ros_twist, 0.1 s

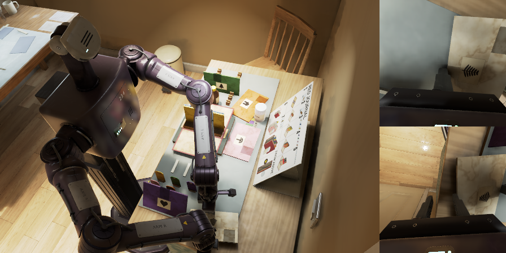R 513 -231 44, -2 8 -100, -25 97 8, 45. L 471 -70 24, 0 0 -100, 26 -97 0, 0. Base. Camera 677 -495 1185, -30 54 -79, 92 37 -10

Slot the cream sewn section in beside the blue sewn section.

right_twist: {linear: {x: -0.008, y: 0.031, z: 0.077}, angular: {x: 0.37, y: 0.07, z: -0.03}}
right_gripper: {position: 0.046}
left_twist: {linear: {x: 0.000, y: 0.000, z: 0.000}, angular: {x: 0.00, y: 0.00, z: 0.00}}
left_gripper: {position: 0.000}
cmd_vel: {linear: {x: 0.000, y: 0.000}, angular: {z: 0.00}}
